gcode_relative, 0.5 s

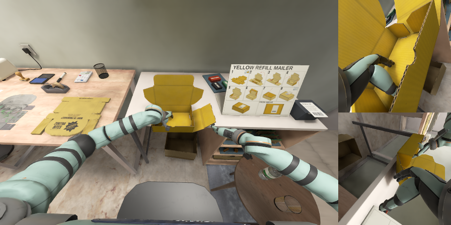R 430 -272 61, 76 -30 -57, 29 95 -12, 74, tips 12 -4 105, 18 82 106, 4 83 105. L 490 21 13, 2 0 -100, -87 49 -2, 81, tips 13 7 103, 18 -89 104, 4 -93 105. Base. Head 1 47. Camera 101 1 573, 64 2 -77, 2 -100 0

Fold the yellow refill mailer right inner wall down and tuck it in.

T1 G91 G1 X14.1 Y46.8 Z46.8 A12.5 B0.6 C6.9 S43.6
T1 M100 (thumb) 1.0 12.5 0.5
T1 M100 (index) -0.1 -7.8 0.5
T1 M100 (middle) 0.6 -5.9 0.3
T2 G91 G1 X0.0 Y0.0 Z0.0 A0.0 B0.0 C0.0 S70.7
T2 M100 (middle) -0.1 3.1 0.1
